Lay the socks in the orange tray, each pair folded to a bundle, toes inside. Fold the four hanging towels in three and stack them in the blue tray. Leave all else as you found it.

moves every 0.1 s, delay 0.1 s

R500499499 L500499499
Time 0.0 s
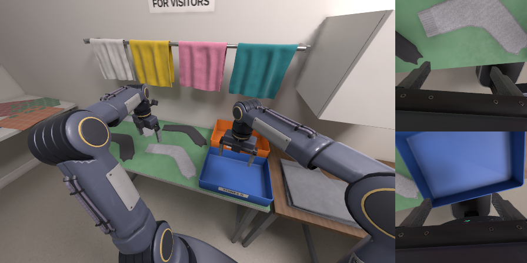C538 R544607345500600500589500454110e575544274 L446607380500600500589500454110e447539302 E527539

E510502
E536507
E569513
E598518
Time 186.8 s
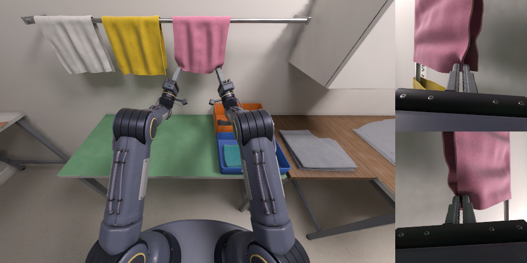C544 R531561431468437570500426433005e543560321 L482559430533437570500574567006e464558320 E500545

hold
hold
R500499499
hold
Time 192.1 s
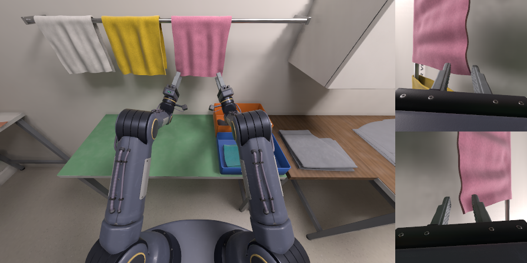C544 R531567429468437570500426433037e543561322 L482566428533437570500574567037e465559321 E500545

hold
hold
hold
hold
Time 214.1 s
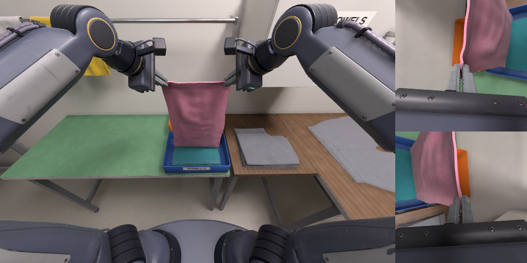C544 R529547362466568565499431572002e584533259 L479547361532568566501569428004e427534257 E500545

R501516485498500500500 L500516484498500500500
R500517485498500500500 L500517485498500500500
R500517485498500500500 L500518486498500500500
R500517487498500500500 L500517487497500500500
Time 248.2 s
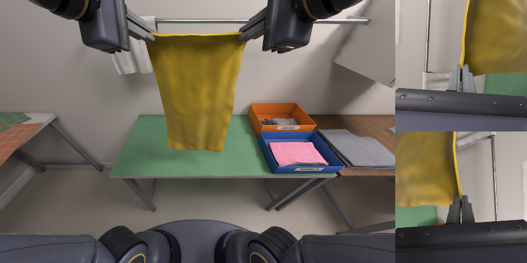C544 R530511345463546581500413550002e587535251 L480511345536547581500587450003e423535250 E500545

B500455501
B500449501
B500444501
B500438500
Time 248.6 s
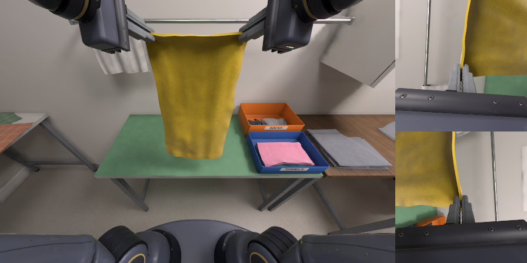C544 R530511345463546581500413550002e585535251 L480511345536547581500587450003e421535250 E500545

B500434500
B501430500
B501429501
B500426501
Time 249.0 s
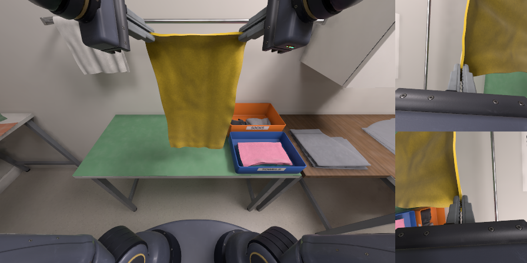C544 R530511345463546581500413550002e584535251 L480511345536547581500587450003e420535250 E500545

B500426501
B500426500
B500428500
B500429500
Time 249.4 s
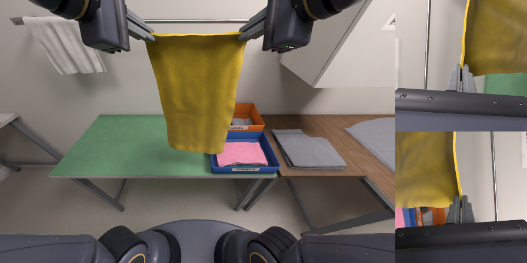C544 R530511345463546581500413550002e584535251 L480511345536547581500587450003e420535250 E500545

B500433501
B500437501
B500441501
B500447500
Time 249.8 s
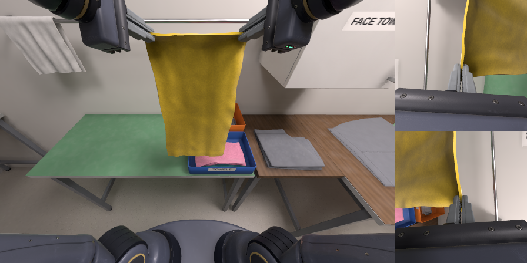C544 R530511345463546581500413550002e584535251 L480511345536547581500587450003e420535250 E500545

B500452500
B500460500
B501468500
B501476500
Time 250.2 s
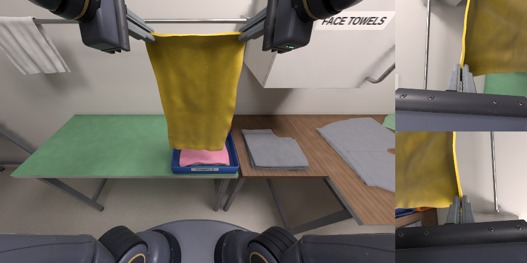C544 R530511345463546581500413550002e586535251 L479511345536547581500587450003e421535250 E500545

B500484500
B499492500
hold
hold
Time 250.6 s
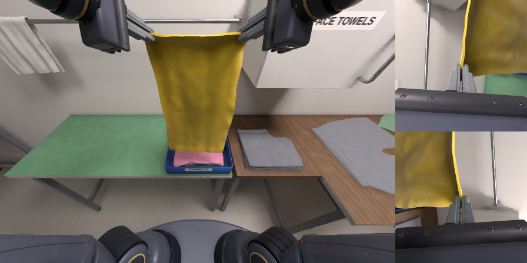C544 R530511345463546581500413550002e587535251 L479511345536547581500587450003e423535250 E500545

hold
hold
hold
hold
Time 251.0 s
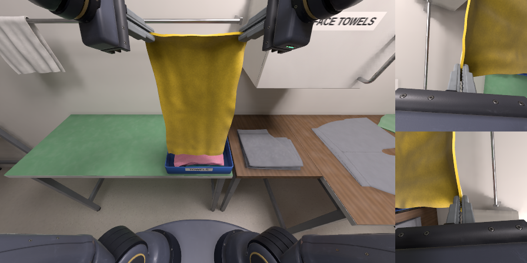C544 R530511345463546581500413550002e588535251 L480511345536547581500587450003e424535250 E500545

hold
hold
R501500508498500500500 L501500508499500500500
R502501516497501500500 L502500516497500500500
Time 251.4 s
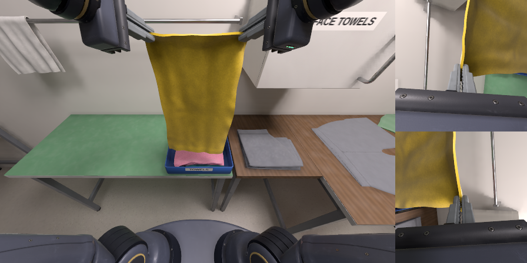C544 R530511345463546581500413550002e588535251 L480511345536547581500587450003e424535250 E500545

R503502521496501499500 L503502522496499501500
R503501520497501499500 L503502521496499501500
R503501518497501500500 L502501518497499500500
R502501517497501500500 L501501517497499500500
